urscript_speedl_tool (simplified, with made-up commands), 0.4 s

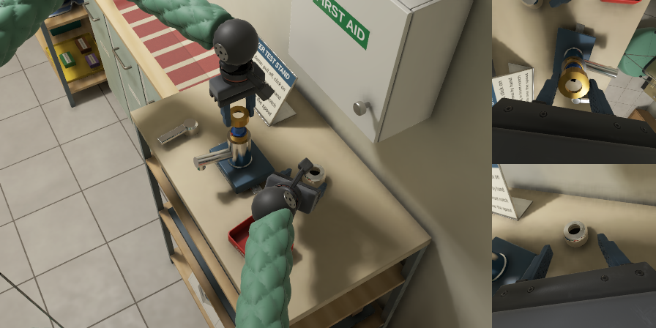R 123 1029 745, 39 56 73, 88 0 -47, 79. L -29 899 831, 0 100 0, -87 0 -50, 48. Base. Camera 1090, -1 79 61, 100 1 0

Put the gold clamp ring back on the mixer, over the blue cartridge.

right: speedl(in_tool([0.000, 0.000, 0.000, 0.00, 0.00, 0.00]), a=5)
right: rq_move(73)
left: speedl(in_tool([-0.001, -0.001, 0.078, 0.00, 0.00, 0.00]), a=5)
left: rq_move(167)
set_base([0.000, 0.000, 0.000])
